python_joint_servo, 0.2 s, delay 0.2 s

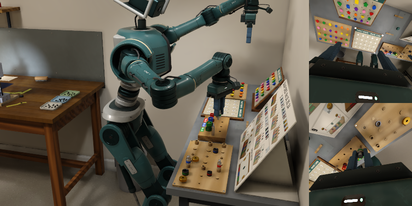R joints 77 54 -70 115 -93 102 -91, 411 -225 126, 0 -1 -100, -49 -87 1, 19. L joints 114 36 -83 74 -76 115 -137, 501 226 343, 0 0 -100, 0 -100 0, 110. Torso joints 393. Base. Camera 500 -1527 655, -25 90 -36, 97 26 -1
right.servo_j([1.349, 0.937, -1.219, 2.008, -1.622, 1.786, -1.590])
right.gripper.move(0.019)
left.servo_j([1.989, 0.624, -1.447, 1.292, -1.325, 2.011, -2.397])
left.gripper.move(0.110)
torso.move(0.393)
base.move(0.000, 0.000, 0.000)

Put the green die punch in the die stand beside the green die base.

right.servo_j([1.290, 0.777, -1.313, 1.967, -1.736, 1.701, -1.480])
right.gripper.move(0.012)
left.servo_j([1.989, 0.625, -1.447, 1.293, -1.325, 2.010, -2.396])
